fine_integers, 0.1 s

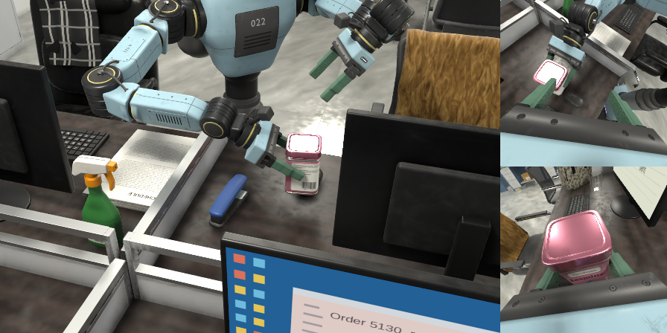R 582 -154 129, 54 69 -49, 79 -62 -1, 74. L 521 -67 279, -24 -62 -74, -94 35 1, 98. Camera 1414 -722 851, -71 38 -59, 47 88 -1
58201,-15393,12861,-21438,-10376,-12497,7371,52101,-6726,27882,14165,-20403,5340,9767

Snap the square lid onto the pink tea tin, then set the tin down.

63584,-15099,11460,-22659,-8776,-13199,6365,52319,-6009,28426,14162,-20419,5325,9767
